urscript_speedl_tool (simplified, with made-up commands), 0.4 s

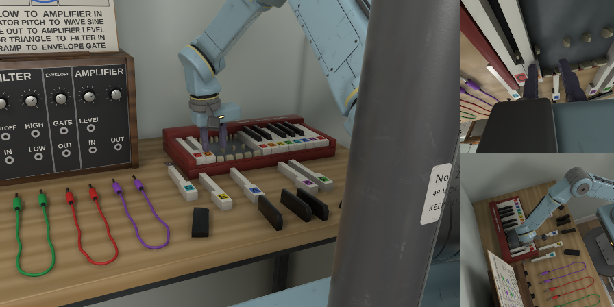R -38 358 939, 8 100 4, 90 -9 43, 32. Camera 415, 1 37 93, 100 -4 0

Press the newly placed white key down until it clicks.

speedl(in_tool([-0.009, 0.000, -0.046, 0.00, 0.00, 0.00]), a=5)
rq_move(143)
